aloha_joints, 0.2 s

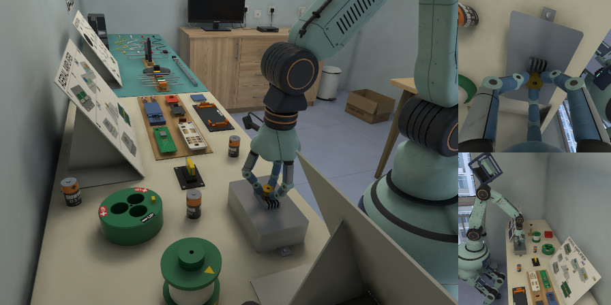R joints -21 3 124 -5 42 -164, 328 129 907, 1 0 -100, -99 -15 -1, 19, tips 0 -18 146, 15 10 146, -15 7 146. Torso joints 186. Base. Camera 401 634 1287, 2 -86 -51, -100 -6 6
[-0.364, 0.058, 2.163, -0.095, 0.740, -2.862, 0.13, 0.000, -0.018, 0.146, 0.015, 0.010, 0.146, -0.015, 0.007, 0.146, 0.186, 0.000, 0.000, 0.000]

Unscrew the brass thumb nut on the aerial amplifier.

[-0.362, 0.055, 2.164, -0.095, 0.742, -2.846, 0.04, 0.000, -0.016, 0.145, 0.012, 0.007, 0.145, -0.012, 0.006, 0.144, 0.186, 0.000, 0.000, 0.000]
